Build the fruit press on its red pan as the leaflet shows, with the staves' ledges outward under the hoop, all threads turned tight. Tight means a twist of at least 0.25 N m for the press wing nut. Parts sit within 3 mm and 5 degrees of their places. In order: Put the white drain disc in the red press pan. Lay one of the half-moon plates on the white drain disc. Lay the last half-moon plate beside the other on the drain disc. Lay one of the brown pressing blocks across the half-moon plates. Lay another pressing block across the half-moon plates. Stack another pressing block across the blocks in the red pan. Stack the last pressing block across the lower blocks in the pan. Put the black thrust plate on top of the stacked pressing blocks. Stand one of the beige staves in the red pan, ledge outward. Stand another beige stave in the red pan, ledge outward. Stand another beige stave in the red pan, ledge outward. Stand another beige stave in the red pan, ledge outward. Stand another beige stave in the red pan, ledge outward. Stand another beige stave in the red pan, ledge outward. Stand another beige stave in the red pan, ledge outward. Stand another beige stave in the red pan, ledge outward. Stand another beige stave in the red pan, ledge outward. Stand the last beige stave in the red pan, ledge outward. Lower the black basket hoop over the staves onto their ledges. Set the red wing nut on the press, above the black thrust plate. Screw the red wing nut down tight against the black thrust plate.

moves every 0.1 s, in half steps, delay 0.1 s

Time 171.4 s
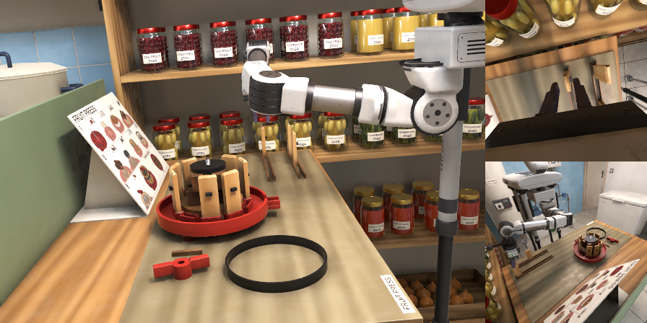C515 R511578632499597526600500502028e513540528

R499528497
R499534497
R500528500e497526498
R500518500e498518496
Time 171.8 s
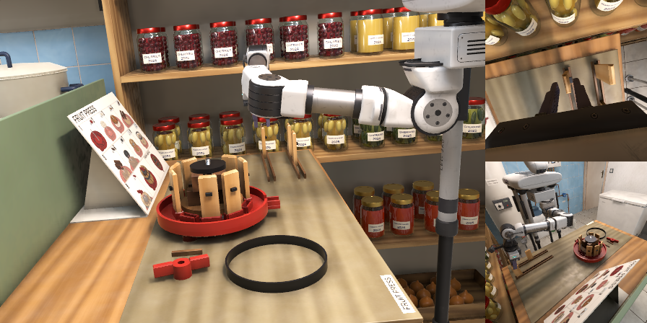C515 R511583632499597526600500502028e512543528

hold
hold
R500500500501500498472
hold
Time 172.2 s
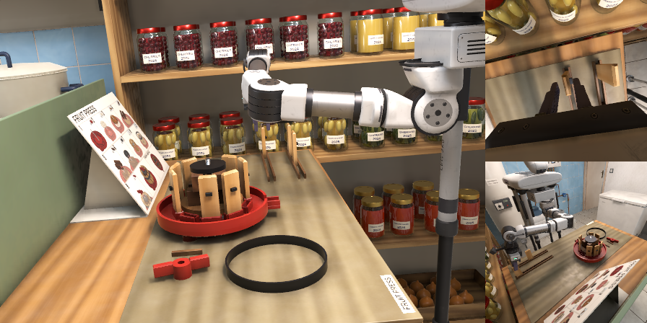C515 R511584632499597526600500502028e512544527

R500500500
hold
hold
hold
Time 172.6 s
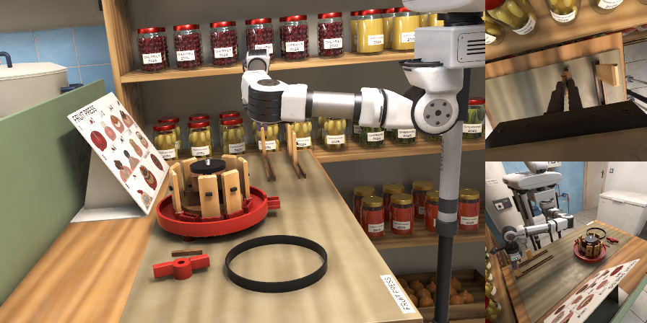C515 R511584632500596526600500502009e512544527

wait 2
R499472497
R496446488498498499500
R483442456497488501500
R472458421496474500500
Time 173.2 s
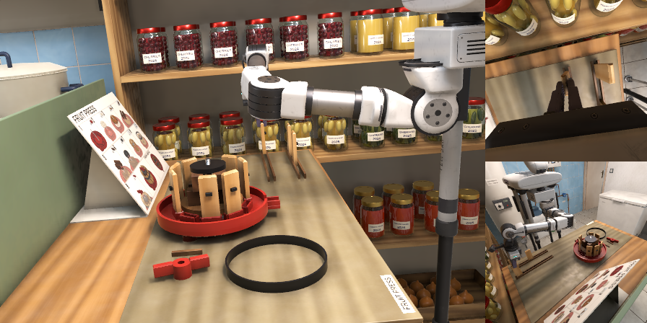C515 R510577630500597526600499504009e512540525

R462470398495462497500
R459478392493452496500
R460484390493448496500
R460486390492448497500
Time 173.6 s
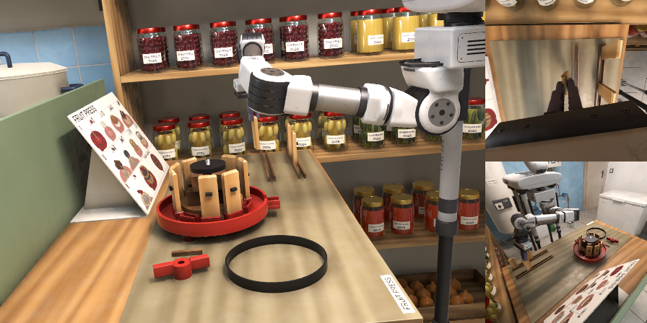C515 R502571609494597522594498533009e513535506

R459490389494448499500e517488416
R459490389496448500500e522490417
R460492390496448500500e526490417
R461492388496448502500e531486420
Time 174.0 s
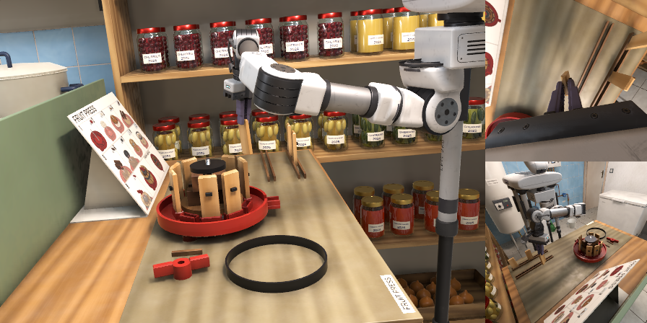C515 R494569586488598515575499566009e517533488

R461494388498446503500e535488422
R461494388498446503500e538488425
R461496388500448504500e540492428
R461498388501448506500e543498428
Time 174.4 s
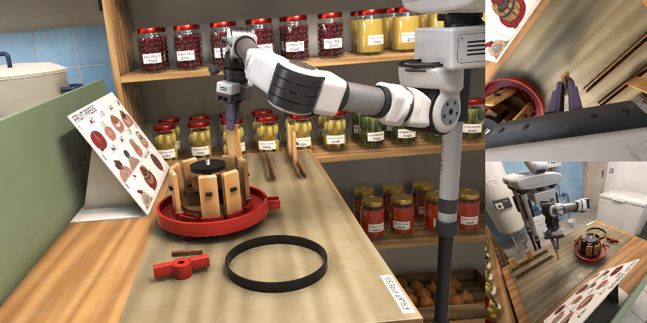C515 R485568562482598508544501590009e525531472

R461500388501448506500
R465502391501450506500
R469506398501458506500
R475508409501466506500
